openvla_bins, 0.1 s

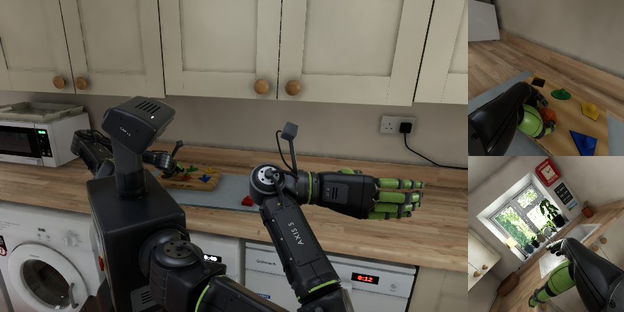R 282 46 576, 85 -5 53, 53 17 -83, 96, tips 15 -12 123, 21 106 124, 4 106 125, -13 107 122, -28 104 102. L -235 78 1460, 56 49 67, 63 28 -73, 19, tips 15 -23 124, 15 -71 125, 7 -43 73, -10 -41 63, -22 -40 57. Base. Camera 665, 0 -94 -35

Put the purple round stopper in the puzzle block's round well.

128 128 128 128 128 128 255 128 128 128 128 128 128 128 128 128 128 128 128 128 128 128 144 125 123 127 131 130 52 128 128 128 128 128 128 128 128 128 128 128 128 128 128 128 128 128 128
